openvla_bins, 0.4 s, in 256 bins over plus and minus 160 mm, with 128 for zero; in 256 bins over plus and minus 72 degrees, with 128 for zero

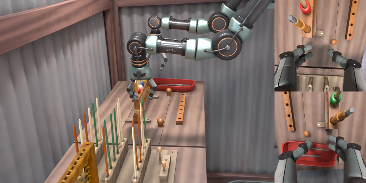R 97 -123 1651, 2 99 15, -98 0 19, 41, tips 0 -30 145, 12 28 147, -12 28 146. L 23 19 1283, 10 83 54, 98 1 -19, 40, tips 0 29 146, 12 -28 147, -12 -28 146. Base. Camera 613, -7 -93 -35

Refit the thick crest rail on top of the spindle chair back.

178 149 111 128 128 128 83 128 128 128 128 128 128 128 128 128 183 139 137 128 128 128 82 128 128 128 128 128 128 128 128 128 128 128 128
